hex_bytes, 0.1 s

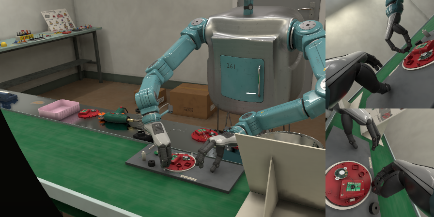R -32 580 1001, 0 100 0, 31 0 -95, 15, tips 16 30 124, 24 62 126, 7 59 125. L 111 577 955, -48 79 -38, 62 61 49, 56, tips 15 -12 124, 24 -84 125, 7 -84 126. Base. Camera 624, -2 36 93, 100 6 0

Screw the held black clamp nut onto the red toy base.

7FF80C81A800800800FE780080080080080080080080080080080080080080080045A80280F800800800800800800800800800800
